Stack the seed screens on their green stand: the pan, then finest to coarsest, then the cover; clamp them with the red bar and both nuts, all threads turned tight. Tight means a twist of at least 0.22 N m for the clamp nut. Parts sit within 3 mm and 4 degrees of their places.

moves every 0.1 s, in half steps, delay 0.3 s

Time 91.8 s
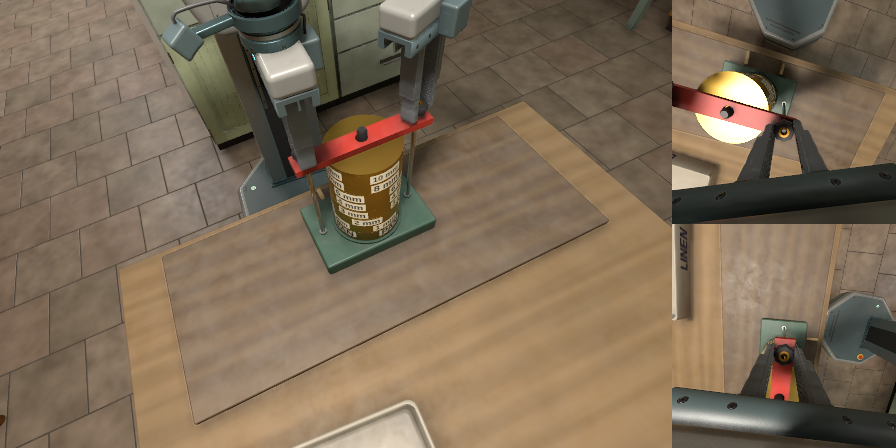C558 R478597338500600500466500594031e398504350 L521597356500600500567500575030e583547412

R501500503499410502509 L499500502500414500500
R499500502499378502500 L499500502500384500500
R497500501500370500500 L499500502500376500500
R497498501500368500500 L499500502500374500500e499488502
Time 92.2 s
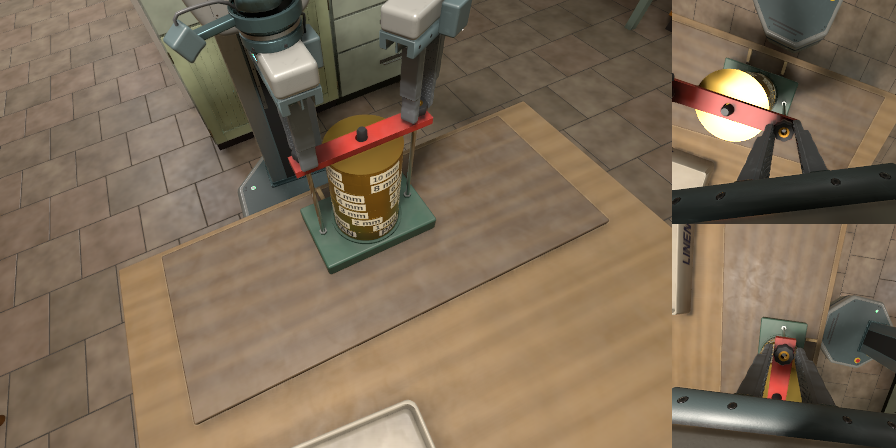C558 R479597338500600500453500588041e398504350 L521597356500600500557500582030e583547412

R497498501500368500500e493540481 L499500502500374500500
R498498503500368500500 L499496502500374500500
R498496503500368500500 L498496503500374500500
R498498503500368500500 L498498503500374500500
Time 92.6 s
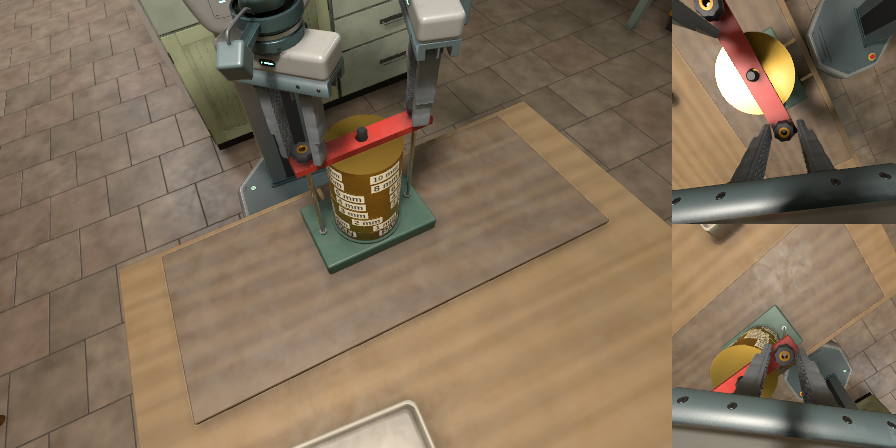C558 R479597338499600500404499528040e396511346 L521597356500600500484500599040e583544412

R497498501500368500500 L496498502498374499500e497484501
R497500501502368501500 L497498501498374499500
R499498502502370501500e503532488 L499496502498376499500
R499498502500370500500 L499498502500376500500
